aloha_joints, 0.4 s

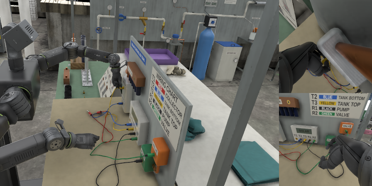R joints 113 121 -115 142 -98 34 -137, 371 -307 191, 29 60 -74, 96 -20 21, 15, tips 14 20 91, 14 59 91, 6 36 62, -8 34 55, -18 33 50. L joints 101 47 -105 77 -67 69 -63, 609 211 182, 13 -84 -53, -9 -54 83, 4, tips 12 -27 91, 15 -49 93, 6 -38 53, -9 -36 46, -19 -36 42. Torso joints 675. Base. Camera 316 -1147 879, 26 85 -46, 96 -25 10
[1.766, 0.824, -1.824, 1.338, -1.170, 1.198, -1.101, 0.05, 0.012, -0.027, 0.091, 0.015, -0.049, 0.093, 0.006, -0.038, 0.053, -0.009, -0.036, 0.046, -0.019, -0.036, 0.042, 1.970, 2.120, -2.009, 2.470, -1.718, 0.592, -2.398, 0.19, 0.014, 0.020, 0.091, 0.014, 0.059, 0.091, 0.006, 0.036, 0.062, -0.008, 0.034, 0.055, -0.018, 0.033, 0.050, 0.675, 0.000, 0.000, 0.000]

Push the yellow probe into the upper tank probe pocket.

[1.796, 0.899, -1.821, 1.418, -1.178, 1.220, -1.094, 0.12, 0.013, -0.024, 0.091, 0.015, -0.053, 0.092, 0.006, -0.038, 0.053, -0.009, -0.036, 0.047, -0.018, -0.036, 0.042, 1.969, 2.124, -2.007, 2.474, -1.718, 0.594, -2.399, 0.18, 0.014, 0.020, 0.091, 0.014, 0.059, 0.092, 0.006, 0.036, 0.061, -0.008, 0.034, 0.055, -0.018, 0.033, 0.050, 0.675, 0.000, 0.000, -0.001]
